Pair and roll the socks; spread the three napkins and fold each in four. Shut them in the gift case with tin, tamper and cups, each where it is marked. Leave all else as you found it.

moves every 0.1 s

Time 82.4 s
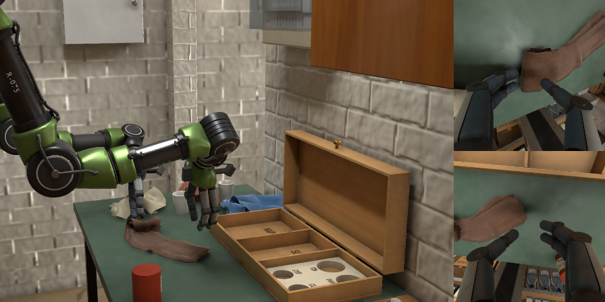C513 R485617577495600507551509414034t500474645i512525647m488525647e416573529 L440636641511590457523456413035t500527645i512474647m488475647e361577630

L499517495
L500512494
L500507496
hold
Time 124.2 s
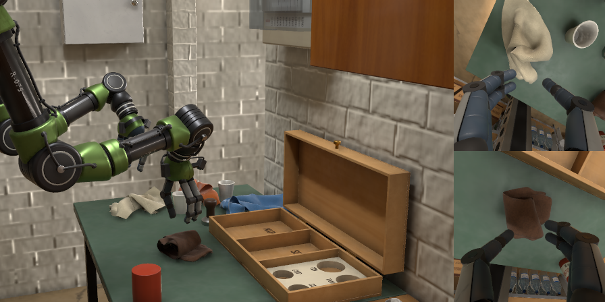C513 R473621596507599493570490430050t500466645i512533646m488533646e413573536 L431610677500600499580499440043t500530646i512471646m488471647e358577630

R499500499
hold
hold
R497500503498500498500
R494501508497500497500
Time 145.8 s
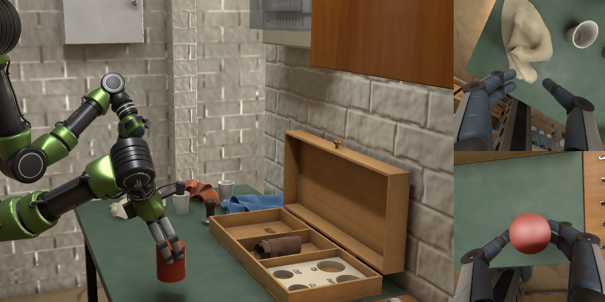C513 R473619536534593513535500406052t500466645i512535647m488535647e378599521 L432610677500600499580499440043t500530646i512471646m488471647e364598636

R553487513
R553489513
R553491513
R553492513
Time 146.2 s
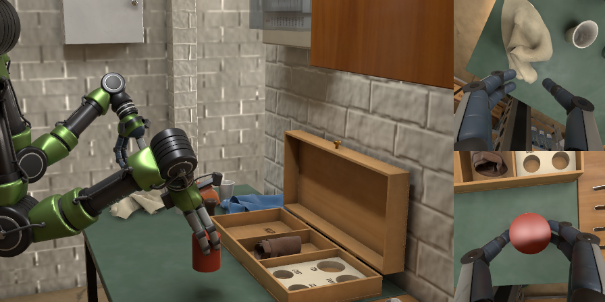C513 R492615541534593514535501407052t500466645i512535647m488535647e398599519 L432610677500600499580499440043t500530646i512471646m488471647e364598636

R554494513
R554495514
R553497515
R553498516
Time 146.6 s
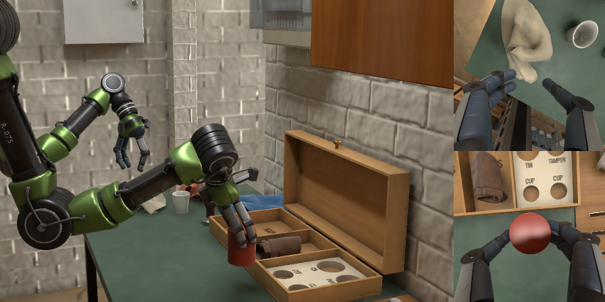C513 R511614546534593514535501407052t500466645i512535647m488535647e416596520 L432610677500600499580499440043t500530646i512471646m488471647e364598636

R553498517
R553499517
R552499517
R552500518
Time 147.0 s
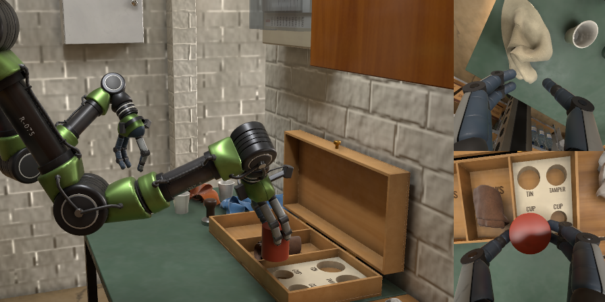C513 R529615552534593514536501407052t500466645i512535647m488535647e432590522 L432610677500600499580499440043t500530646i512471646m488471647e364598636

R552500518
R552501518
R552502518
R549507518
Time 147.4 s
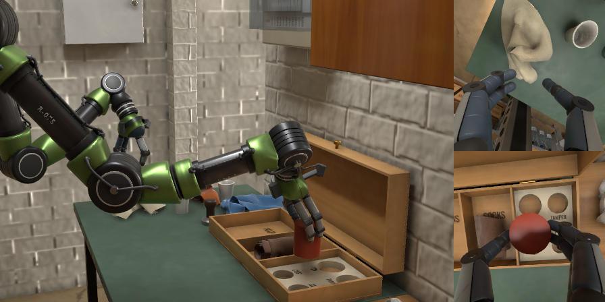C513 R547616558534593514535501407052t500466645i512535647m488535647e447580525 L432610677500600499580499440043t500530646i512471646m488471647e364598636

R545513516
R534518512
R522520508
R510515504
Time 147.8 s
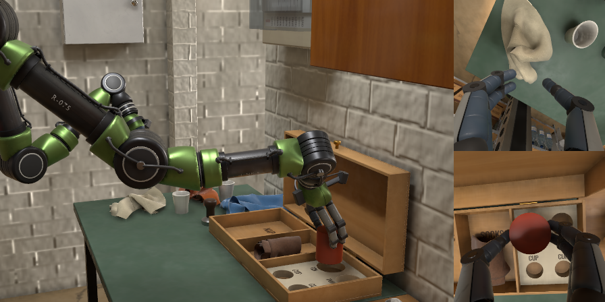C513 R559622562534593514535501407052t500466645i512535647m488535647e459568527 L432610677500600499580499440043t500530646i512471646m488471647e364598636

hold
hold
R499500500500500499500
hold
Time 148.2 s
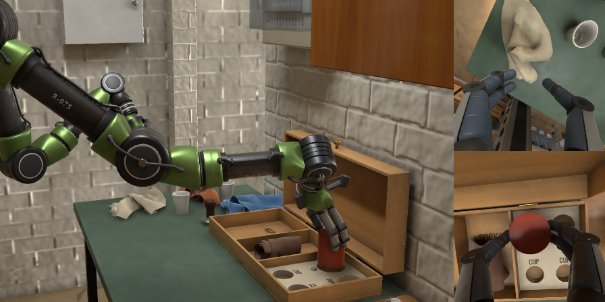C513 R559623562535593514535501407052t500466645i512535647m488535647e460567528 L431610677500600499580499440043t500530646i512471646m488471647e364598636

hold
R499501499
R499503499
R499504499
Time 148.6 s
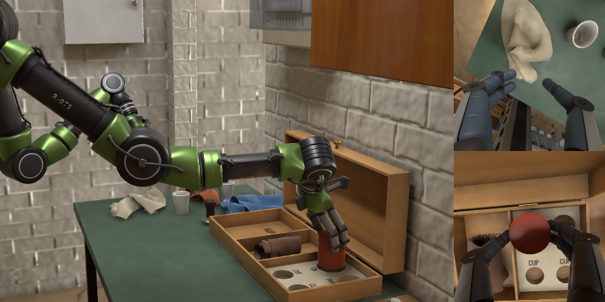C513 R559624562535593514536500407052t500466645i512535647m488535647e460567528 L432610677500600499580499440043t500530646i512471646m488471647e364598636

R499505499
R499505500
R498505500
R498504500
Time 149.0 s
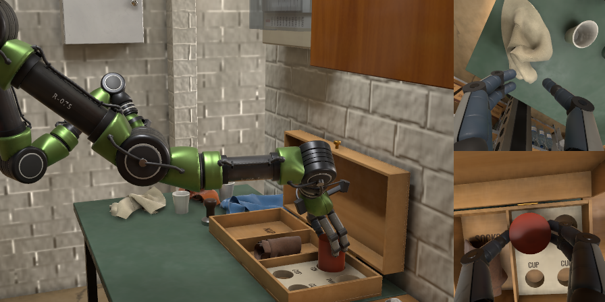C513 R559626562535593514535500407052t500466645i512535647m488535647e460567528 L432610677500600499580499440043t500530646i512471646m488471647e364598636

R498504500
R499504500
R499504500
R499504499
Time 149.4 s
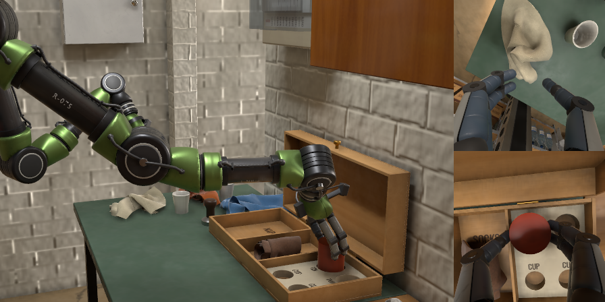C513 R559628562535593514536500407052t500466645i512535647m488535647e460567528 L432610677500600499580499440043t500530646i512471646m488471647e364598636

R499503499
R499503499
R498502500
hold
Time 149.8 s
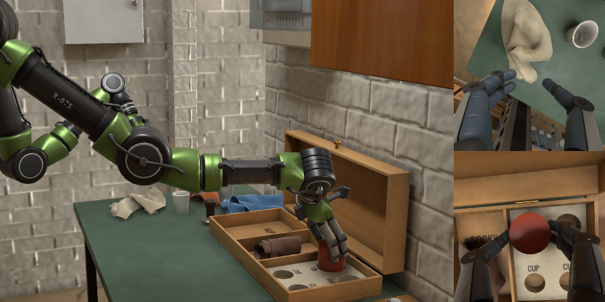C513 R559630562535593514535500407052t500466645i512535647m488535647e461567528 L432610677500600499580499440043t500530646i512471646m488471647e364598636

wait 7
Rt500509498i500492499m500493499
R499500500t500501500i500499500m500499500
Rt500498500i500502500m500502500
Rt500497500i500503500m500503500
Rt500497500i500504500m500504500
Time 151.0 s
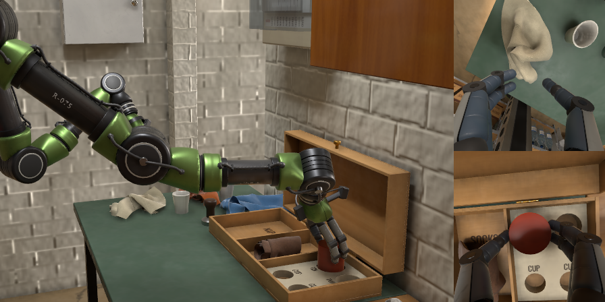C513 R559630562535593514536500407057t500463645i512538647m488537647e461567528 L431610677500600499580499440043t500530646i512471646m488471647e364598636

Rt500492500i500508500m500508500
Rt500491500
hold
hold
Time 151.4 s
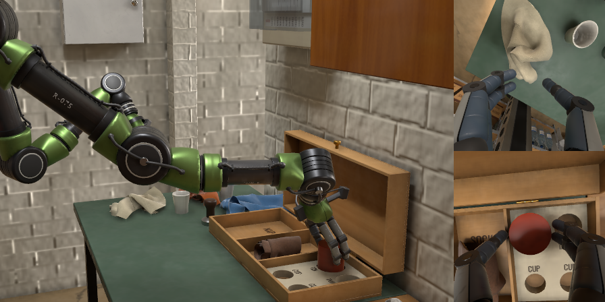C513 R559630562535593514536500407073t500454645i512545647m488544647e461567528 L432610677500600499580499440043t500530646i512471646m488471647e364598636

hold
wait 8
R497494500
R496485499
R491473498
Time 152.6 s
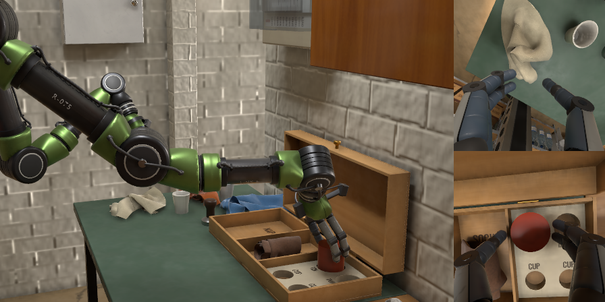C513 R559627562535593514536500407074t500454645i512545647m488544647e460567528 L432610677500600499580499440043t500530646i512471646m488471647e364598636

R485462498
R483463498500500499500
R488475499
hold
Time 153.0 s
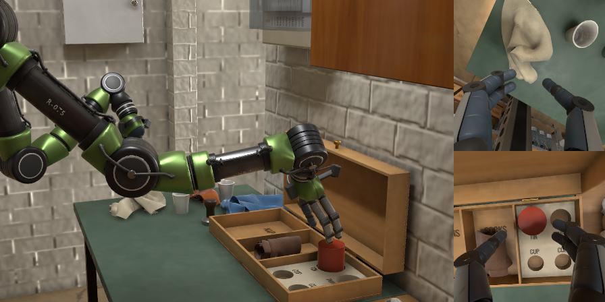C513 R554617562536592514535500406074t500454645i512545647m488544647e455573527 L431610677500600499580499440043t500530646i512471646m488471647e364598636

hold
hold
hold
R485493512501500499500t500505500i500496500m500496500
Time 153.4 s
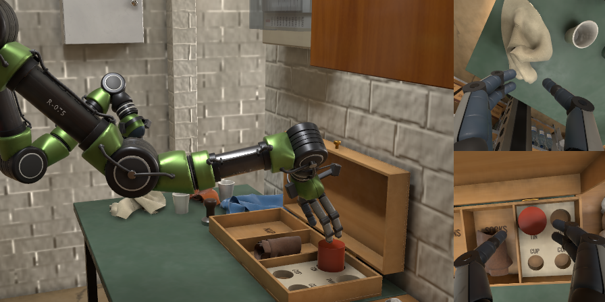C513 R554617562536592514535500406074t500454645i512545647m488544647e455573527 L432610677500600499580499440043t500530646i512471646m488471647e364598636

R472487524501500498500t500506500i500495500m500495500
R463485536501500498500m500495500
R461486541501500498500t500501500i500500499m500499500
R462489543501500498500t500505500i500496500m500496500
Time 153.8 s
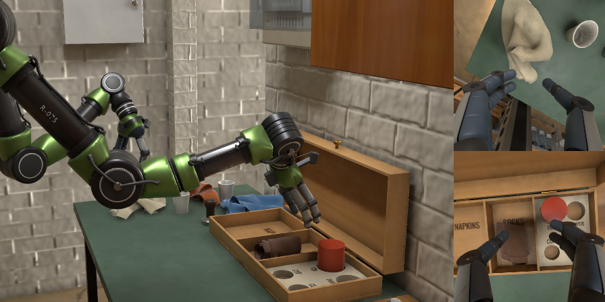C513 R543612574538591515535500406064t500459645i512541646m488540647e447580531 L431610677500600499580499440043t500530646i512471646m488471647e364598636

R463492544501500498500t500502500i500497500m500498500
R464494545501500498500t500505500i500496500m500496500
R463496545501500498500t500499500i500499500m500499500
R463497545
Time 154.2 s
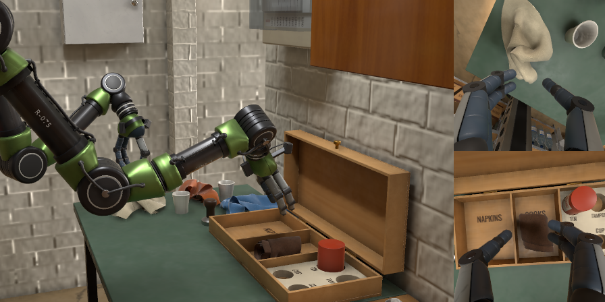C513 R531610589540590515535500406058t500462645i512538646m488537647e438585536 L432610677500600499580499440043t500530646i512471646m488471647e364598636

R463498545m500501500
R464499545
R464500545
R464500546
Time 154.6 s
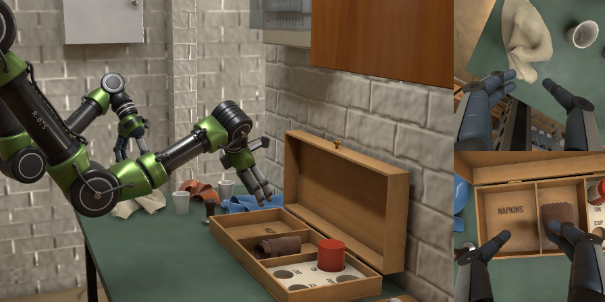C513 R519610605541590515535500406060t500461645i512538646m488538647e431587540 L431610677500600499580499440043t500530646i512471646m488471647e364598636

R464501546
R465502546
R465502546
R466502546
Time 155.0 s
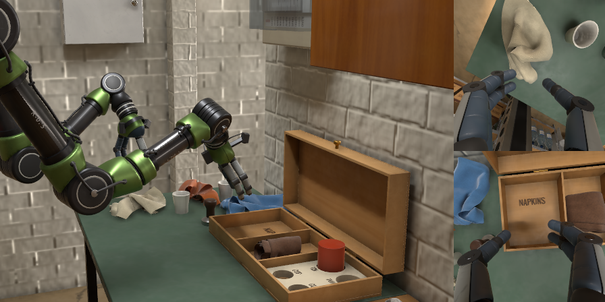C513 R507611621541590515535500406060t500461645i512538646m488538647e426588546 L431610677500600499580499440043t500530646i512471646m488471647e364598636

R466503547
R467504547
R467505547
R468510545
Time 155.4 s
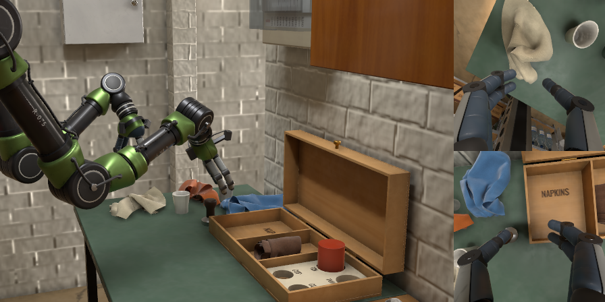C513 R496613637541590515535500406060t500461645i512538646m488538647e422587552 L431610677500600499580499440043t500530646i512471646m488471647e364598636

R469515543
R474517536
R480515527
R488510515
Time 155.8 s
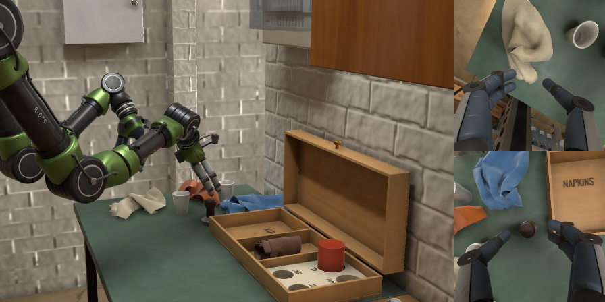C513 R488618649541590515535500406060t500461645i512538646m488538647e420586557 L431610677500600499580499440043t500530646i512471646m488471647e364598636

hold
hold
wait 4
R501499498
hold
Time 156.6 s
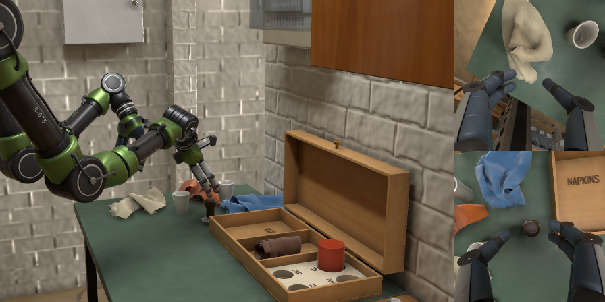C513 R488619650541590516535500406060t500461645i512538646m488538647e419586558 L431610677500600499580499440043t500530646i512471646m488471647e364598636

hold
hold
R500507498t500504500i500496500m500496500
R501515498i500497500m500497500
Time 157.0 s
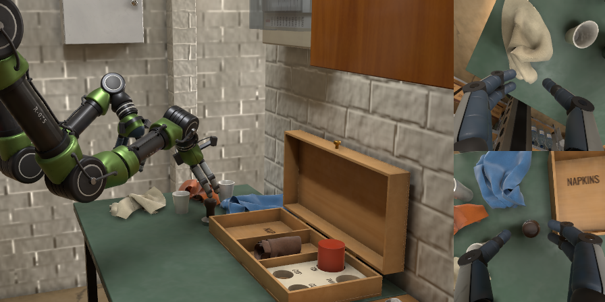C513 R488620650541590516535500406057t500462645i512537647m488537647e419586558 L431610677500600499580499440043t500530646i512471646m488471647e364598636

R502522498t500503500i500497500m500497500
R502524499t500505500i500496500m500496500
R501521499t500511498i500491499m500491499
R500517499t500503500i500498500m500498500
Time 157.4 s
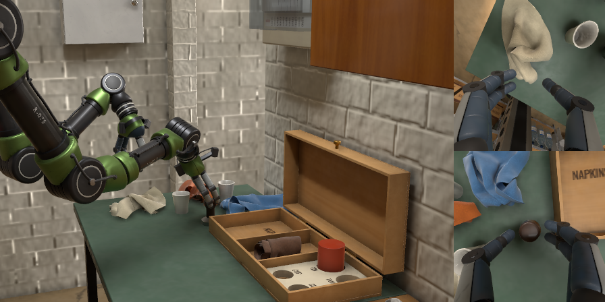C513 R489628650540590515535500406043t500470644i512531646m488531646e419587557 L431610677500600499580499440043t500530646i512471646m488471647e364598636

R500510499t500497500i500502500m500502500
Rt500494501
R500501499
Rm500501500
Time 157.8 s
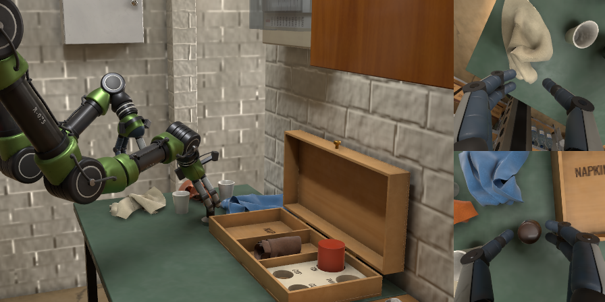C513 R489630650541590516535500406051t500465645i512534646m488534646e419587557 L431610677500600499580499440043t500530646i512471646m488471647e364598636

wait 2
Rt500508500i500492500m500492500
Rt500512500i500488500m500488500
Rt500512500i500488500m500488500
Rt500512500i500488500m500488500
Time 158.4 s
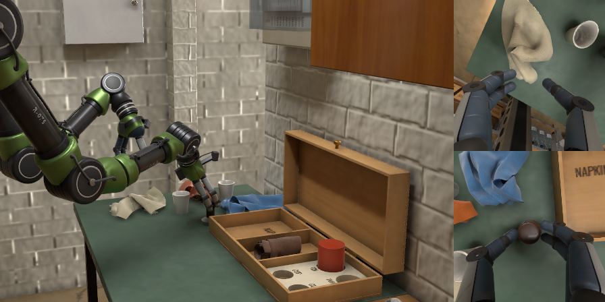C513 R489630650541590516535500406033t500475645i512524646m488524647e419587557 L431610677500600499580499440043t500530646i512471646m488471647e364598636

Rt500501500i500500499m500500499
Rt500506497i500496498m500496498
Rt500514494i500490496m500490496
Rt500519491i500486495m500486495
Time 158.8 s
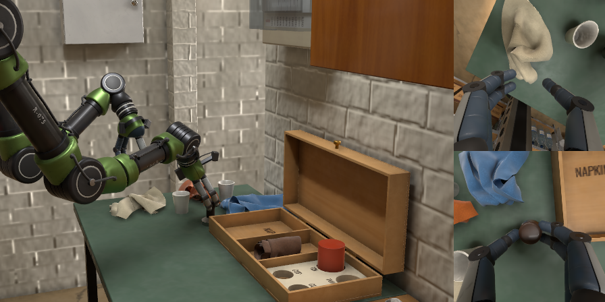C513 R489630650540590516535500406028t500478645i512522646m488522646e419587557 L431610677500600499580499440043t500530646i512471646m488471647e364598636

Rt500517493
Rt500518493i500484495m500484495
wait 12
R499498499
hold
hold
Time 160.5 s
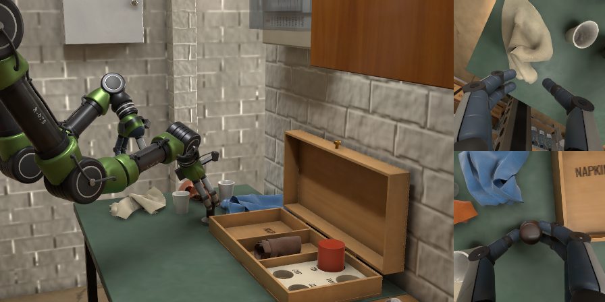C513 R489630650541590516535500406026t500479644i512522646m488522646e419587557 L431610677500600499580499440043t500530646i512471646m488471647e364598636

R499489499
R499479499
R499465499
R500455497
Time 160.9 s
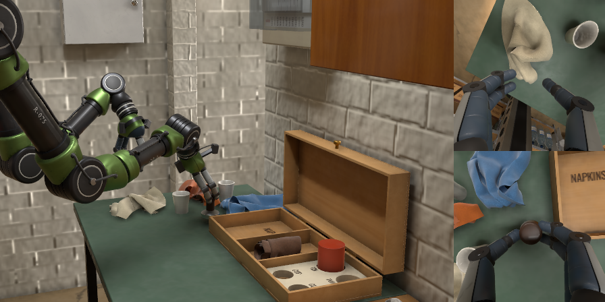C513 R489623650541590516535500406026t500479644i512522646m488522646e419586557 L431610677500600499580499440043t500530646i512471646m488471647e364598636

R505455489500502499500
R512461479500505499500
R518472468500507500500
R523480460500506500500
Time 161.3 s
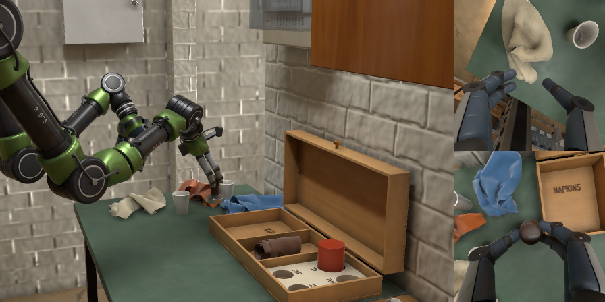C513 R493611643542590514530500405026t500479644i512522646m488522646e421586556 L431610677500600499580499440043t500530646i512471646m488471647e364598636

R525487455500506500500
R526491454500505500500
R525493454500506500500
R525495453500506500500
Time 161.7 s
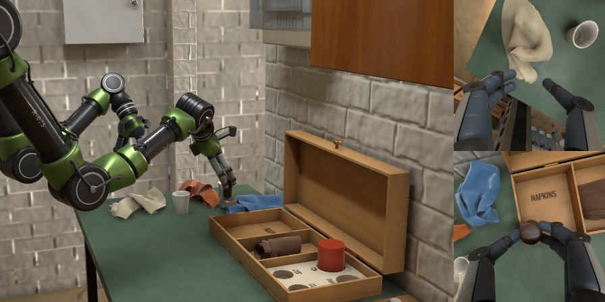C513 R502608628542590511524501403026t500479644i512522646m488522646e423588550 L432610677500600499580499440043t500530646i512471646m488471647e364598636

R524496453500507500500
R524497452500508500500
R523497452499509500500
R522498451499509500500
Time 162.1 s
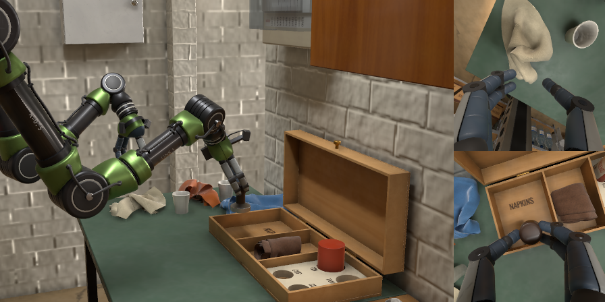C513 R510608612543590507515501401026t500479644i512522646m488522646e423590544 L431610677500600499580499440043t500530646i512471646m488471647e364598636

R522497452499509500500
R522498451500508500500
R521498451500508499500
R521498451500509499500
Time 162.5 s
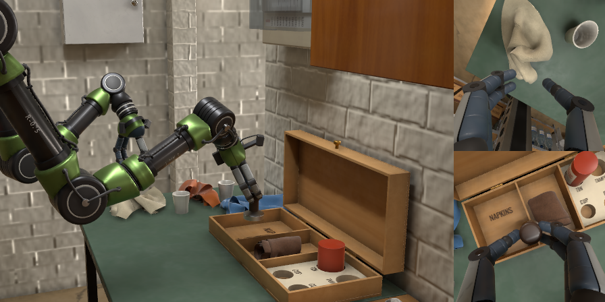C513 R518608595544590503506501400026t500479644i512522646m488522646e424591539 L432610677500600499580499440043t500530646i512471646m488471647e364598636

R521498452500509500500
R521498452500509500500t500517495
R521498452500509500500
R522498452499509500500
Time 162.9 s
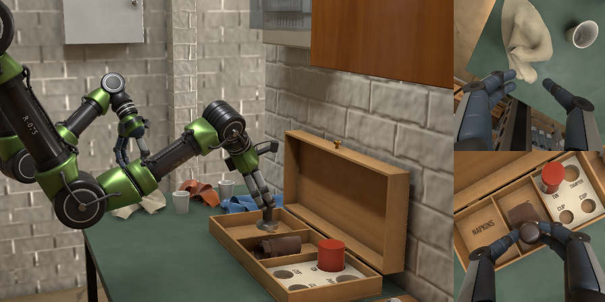C513 R526608579544590499495501400026t500478645i512521646m488521646e426591534 L432610677500600499580499440043t500530646i512471646m488471647e364598636

R523498452499509500500
R523498452499509499500
R524498453500509499500
R525498454500509500500
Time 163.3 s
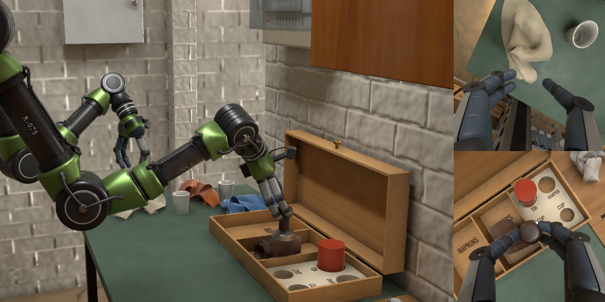C513 R534607563543590494485501401026t500478645i512521646m488521646e429590530 L432610677500600499580499440043t500530646i512471646m488471647e364598636

R528499456500510500500
R531501458500511500500
R535503462500511499500
R538504465499511499500
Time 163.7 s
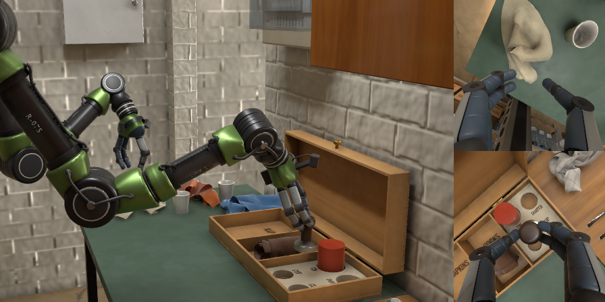C513 R545609549542590489473501404026t500478645i512521646m488521646e435588527 L432610677500600499580499440043t500530646i512471646m488471647e364598636

R540507471499512499500
R542511478500512500500
R540519490500510500500
R536526500
